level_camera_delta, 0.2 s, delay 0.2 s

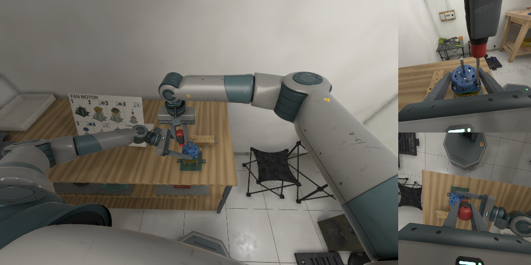R -78 535 400, 0 100 0, -100 0 2, 31. L -45 670 432, 88 47 -2, -2 0 -100, 83. Base. Head 16 51. Camera 1643, 0 78 63, 100 0 0

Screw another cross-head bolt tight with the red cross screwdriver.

R499503501500609500469 L500500500500500500490 E501500
